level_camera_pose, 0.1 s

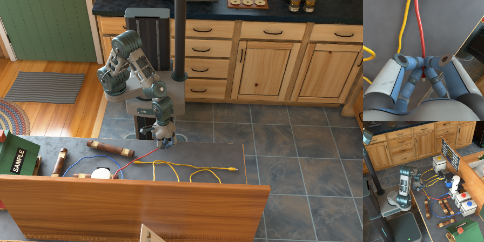R -65 1343 1105, 0 100 -1, 39 1 92, 7, tips 0 -11 157, 12 0 158, 0 15 155, -16 0 154. Base. Camera 1401, 1 73 68, 100 -1 0
R484836526500600499539501592007t500500500i500500500m500500500r500500500 B500500500

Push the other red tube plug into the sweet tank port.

R480828523505600495549503587000t500530478i458500463m500465473r536500473
